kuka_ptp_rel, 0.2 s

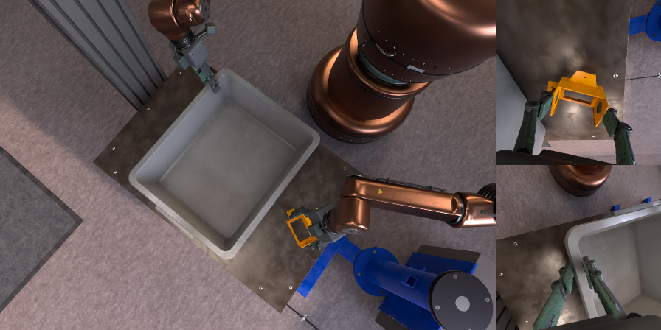R joints 34 84 -11 108 103 -82 29, 607 -425 627, 1 37 -93, 1 93 37, 23. L joints 81 45 -68 93 60 -69 41, 800 92 534, 29 -14 -95, 44 90 0, 91. Torso joints 104. Camera 887 -67 1485, -16 -12 -98, -60 80 0

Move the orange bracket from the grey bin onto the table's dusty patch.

R: PTP_REL {A1 -0.05, A2 0.05, A3 0.06, A4 0.04, A5 0.04, A6 0.02, A7 0.00}
R: GRIP(0.1)
L: PTP_REL {A1 -0.39, A2 -0.39, A3 -0.64, A4 -0.71, A5 -0.52, A6 0.94, A7 0.00}
L: GRIP(81.8)
